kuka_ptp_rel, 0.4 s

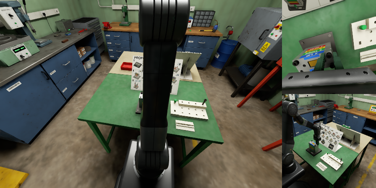R joints -10 26 100 0 55 19, 466 4 1006, -1 0 -100, -17 -99 0, 24. Torso joints 493. Base. Camera -88 15 1538, 70 13 -70, 18 -98 0

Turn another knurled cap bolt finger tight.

PTP_REL {A1 -0.51, A2 -0.16, A3 0.59, A4 -1.39, A5 -0.75, A6 -49.29}
